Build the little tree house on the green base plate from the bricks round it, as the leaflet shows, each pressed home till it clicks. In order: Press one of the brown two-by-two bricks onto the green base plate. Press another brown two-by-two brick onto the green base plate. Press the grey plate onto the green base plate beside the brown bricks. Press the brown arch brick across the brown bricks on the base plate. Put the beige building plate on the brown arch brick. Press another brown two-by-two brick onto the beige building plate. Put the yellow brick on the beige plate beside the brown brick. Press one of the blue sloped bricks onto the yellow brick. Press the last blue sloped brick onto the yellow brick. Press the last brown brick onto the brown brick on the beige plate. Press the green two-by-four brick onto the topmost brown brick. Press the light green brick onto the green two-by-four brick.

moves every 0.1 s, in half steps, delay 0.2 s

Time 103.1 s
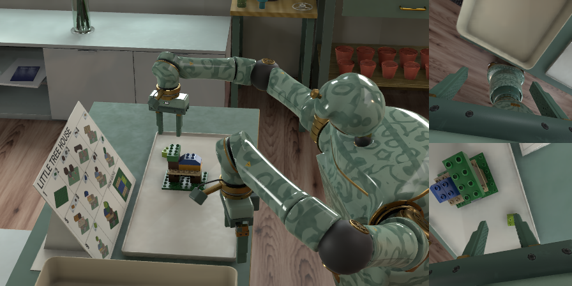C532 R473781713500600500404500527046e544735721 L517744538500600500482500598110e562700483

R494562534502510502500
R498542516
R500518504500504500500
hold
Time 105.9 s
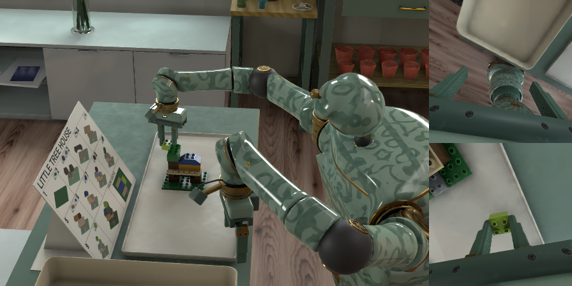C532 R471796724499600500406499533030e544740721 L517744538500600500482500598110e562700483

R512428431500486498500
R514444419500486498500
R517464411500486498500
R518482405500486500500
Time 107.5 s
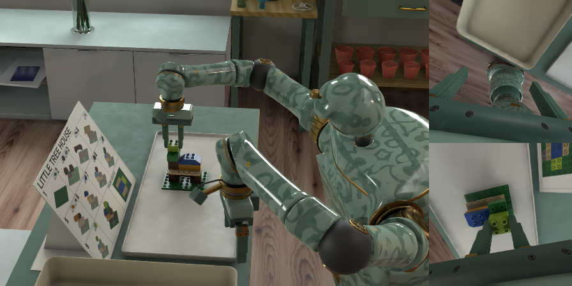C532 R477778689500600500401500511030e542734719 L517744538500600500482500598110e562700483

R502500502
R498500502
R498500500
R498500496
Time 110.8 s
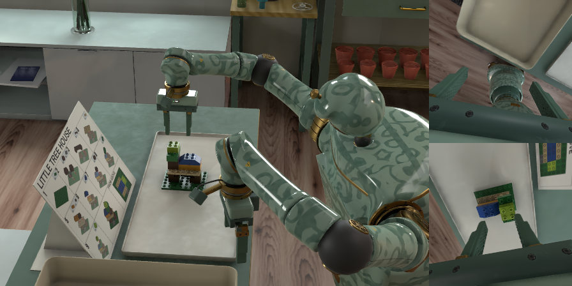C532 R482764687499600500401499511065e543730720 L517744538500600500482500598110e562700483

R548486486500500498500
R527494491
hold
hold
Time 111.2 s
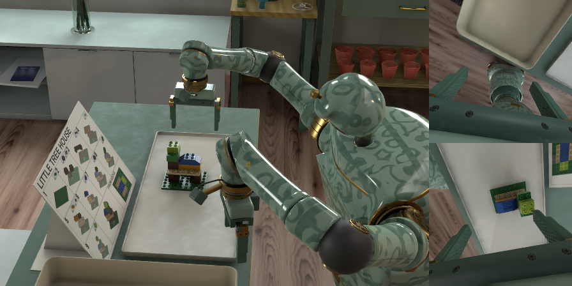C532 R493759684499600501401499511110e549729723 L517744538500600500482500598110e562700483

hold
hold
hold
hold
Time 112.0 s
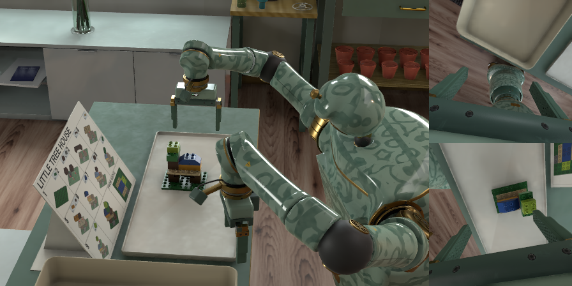C532 R493759684500600501401500511110e549729723 L517744538500600500482500598110e562700483

hold
hold
hold
hold
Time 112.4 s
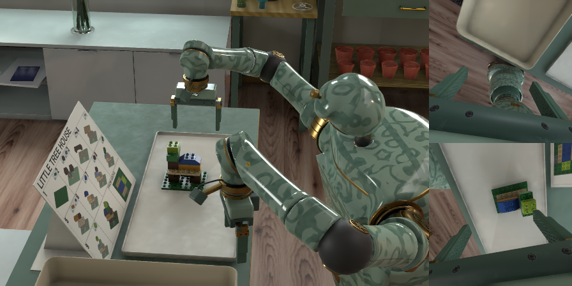C532 R493759684500600501401500511110e549729723 L517744538500600500482500598110e562700483

done
